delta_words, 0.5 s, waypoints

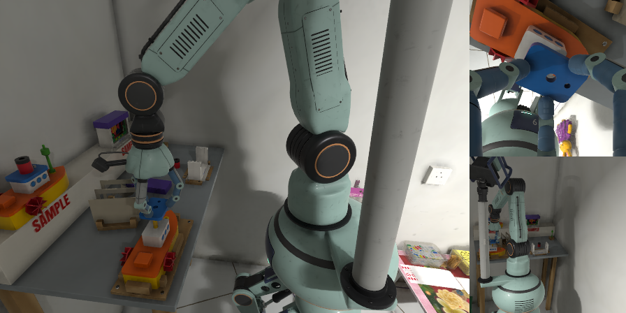R -164 353 429, -2 100 -1, 12 1 99, 46, tips 0 -28 145, 29 15 147, -29 14 146. Base. Camera 495, 2 46 89, 100 -5 0

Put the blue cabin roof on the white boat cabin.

R left 1 down 8 near 14 tipnear 1 ccw 1 close 15t500503499i491497497m509497497
